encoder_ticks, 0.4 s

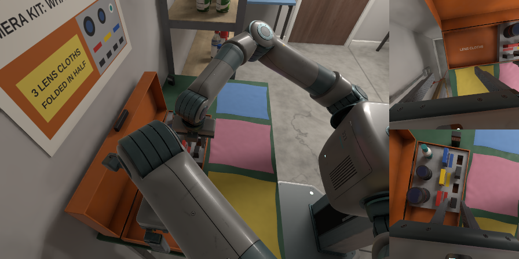R joints 120 5 -110 80 -63 94 -24, 613 -18 893, 0 -26 -97, -100 -1 0, 38. L joints 130 37 -110 81 -60 101 -139, 622 284 1019, 0 0 -100, 0 -100 0, 128. Torso joints 462. Base. Camera 535 423 1503, 12 -64 -76, -99 -16 -2
3413,2110,797,2955,1327,3121,1778,38,3531,2474,798,2971,1363,3195,466,128,462,0,0,2048

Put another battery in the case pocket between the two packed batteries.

3439,2187,795,3005,1277,3136,1649,38,3531,2474,798,2971,1363,3195,466,128,462,0,0,2048
